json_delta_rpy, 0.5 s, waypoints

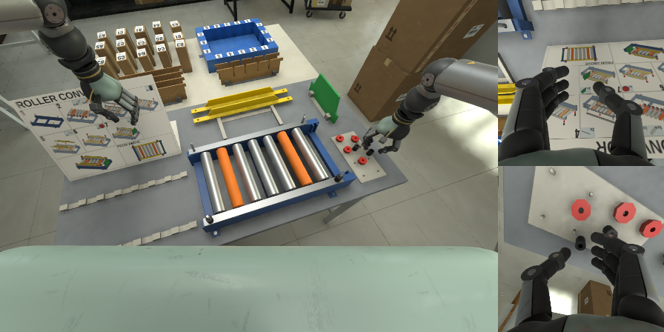R 563 -489 59, 0 0 -100, 67 75 0, 31, tips 0 -25 145, 23 24 146, 0 24 147, -23 24 146. L 568 400 214, 0 0 -100, -18 98 0, 38, tips 0 29 145, 23 -27 147, 0 -27 147, -23 -27 146. Base. Head 0 60. Camera 122 0 678, 50 0 -87, 0 -100 0

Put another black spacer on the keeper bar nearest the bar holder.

{"right": {"position": {"x": -0.1, "y": 0.0, "z": -25.9}, "grip": 0.11, "thumb": {"thumb_x": 0.0, "thumb_y": 9.9, "thumb_z": 0.0}, "index": {"index_x": 0.0, "index_y": -9.7, "index_z": 0.0}, "middle": {"middle_x": 0.0, "middle_y": -7.6, "middle_z": 0.0}, "ring": {"ring_x": 0.0, "ring_y": -9.7, "ring_z": 0.0}}, "left": {"grip": 0.31, "thumb": {"thumb_x": 0.0, "thumb_y": -0.3, "thumb_z": -0.1}, "index": {"index_x": 0.0, "index_y": -0.4, "index_z": -0.1}, "middle": {"middle_x": 0.0, "middle_y": -0.4, "middle_z": -0.1}, "ring": {"ring_x": 0.0, "ring_y": 0.1, "ring_z": -0.1}}, "base": {"forward": 0.0, "left": -0.1, "turn_left": 0.0}}
